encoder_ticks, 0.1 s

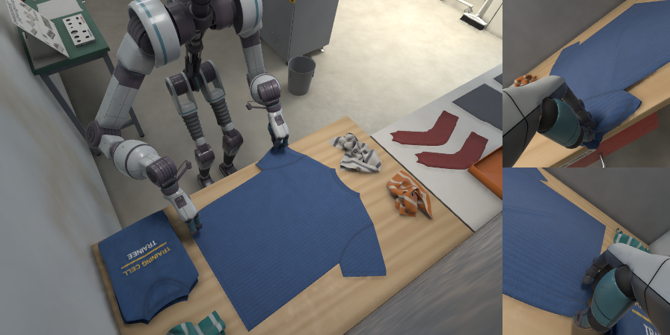R joints 17 42 3 121 32 -76 22, 584 -400 844, 0 0 -100, 100 -5 0, 53, tips 21 21 153, 30 95 155, 6 94 154. L joints 17 13 -21 139 -3 -95 20, 484 99 858, 1 0 -100, -100 6 -1, 0, tips 21 -47 154, 32 -63 155, 6 -60 154. Torso joints 490. Base. Camera 1143 -495 1971, -46 32 -83, 57 82 0
2237,2522,2084,3428,2407,1186,2293,53,21,21,153,30,95,155,6,94,154,2240,2192,1813,3630,2015,969,2281,0,21,-47,154,32,-63,155,6,-60,154,490,0,0,2048

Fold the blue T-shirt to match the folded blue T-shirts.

2240,2518,2078,3423,2403,1190,2293,52,21,21,153,30,94,155,6,94,154,2240,2193,1814,3631,2016,969,2281,0,25,-79,140,28,-41,145,7,-51,149,490,0,0,2048
